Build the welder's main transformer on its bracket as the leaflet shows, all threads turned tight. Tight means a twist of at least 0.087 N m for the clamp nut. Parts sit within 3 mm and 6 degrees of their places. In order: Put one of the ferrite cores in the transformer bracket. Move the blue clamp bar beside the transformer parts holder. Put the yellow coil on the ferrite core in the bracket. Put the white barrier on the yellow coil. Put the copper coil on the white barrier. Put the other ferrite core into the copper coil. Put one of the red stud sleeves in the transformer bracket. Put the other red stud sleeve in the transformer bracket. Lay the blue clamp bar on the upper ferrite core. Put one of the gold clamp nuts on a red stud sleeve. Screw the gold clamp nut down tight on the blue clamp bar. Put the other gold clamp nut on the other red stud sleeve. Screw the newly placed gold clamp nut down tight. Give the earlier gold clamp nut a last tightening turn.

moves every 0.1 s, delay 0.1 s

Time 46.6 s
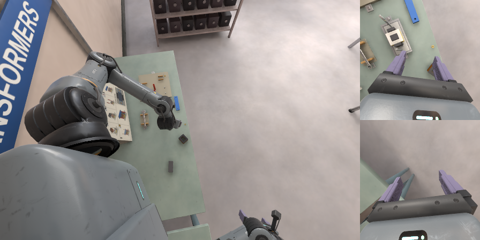C569 R585700201509597521594499467094e499653175 L494704320518592535589500454070e424612345 E562569

L525517466501522499500
L521521473501518499500
L515526482500513498500
L509527488500508499500
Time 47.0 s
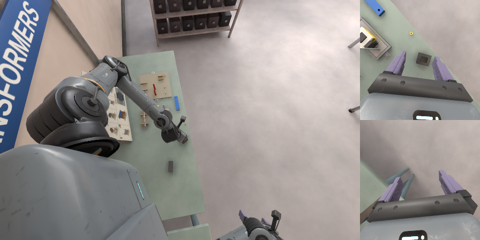C569 R585700201509597521594499467094e499653175 L505712306528591529570501429070e435616344 E562569

L503521495500504499500
L501513498
L500506501
hold
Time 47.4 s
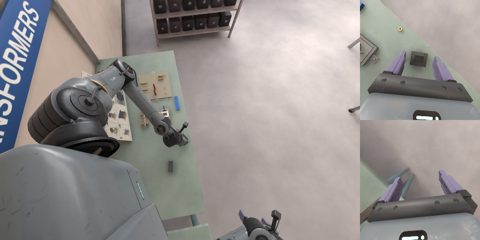C569 R585700201509597521594499467094e499653175 L506720304531591527566500425070e438619343 E562569

L500500500
hold
hold
L500504500
L499510500
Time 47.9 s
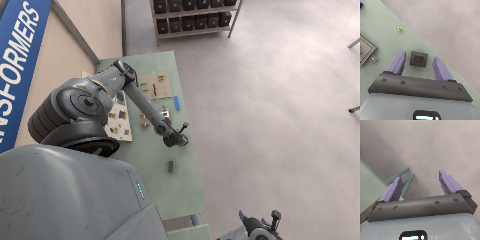C569 R585700201509597521594499467094e499653175 L506721304531591527566500425070e438619343 E562569

L499516500
L500520500
L500517499
L499512499
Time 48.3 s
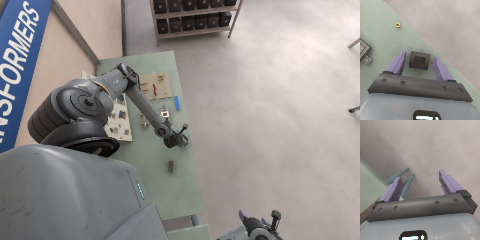C569 R585700201509597521594499467094e499653175 L506729304531591527566500425070e440622341 E562569

L500506500
hold
hold
hold
L500500500500500501474
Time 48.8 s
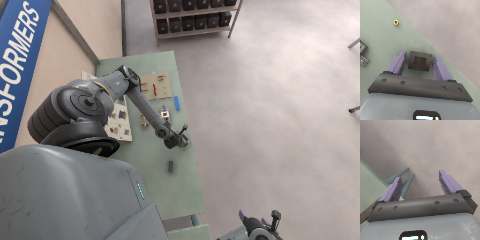C569 R585700201509597521594499467094e499653175 L506730304531591527566500425070e441623340 E562569

hold
L500500500500500500500
hold
hold
